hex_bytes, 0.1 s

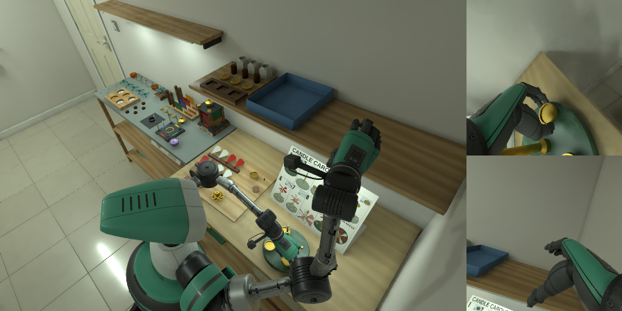R 226 456 481, 18 64 75, 58 -68 45, 96, tips 15 -12 123, 21 106 124, 4 106 125, -13 107 122, -28 104 102. L 122 1078 482, 11 99 10, -66 -1 75, 39, tips 15 -19 124, 24 -73 126, 6 -73 125, -10 -42 56, -22 -42 51. Base. Camera 1133, -6 70 71, 100 9 0

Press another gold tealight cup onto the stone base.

8008008008008008000008008008008008008008008008008008008008008008008057FE817800800800BFA800800800800800800800800800800800800800800800800800800
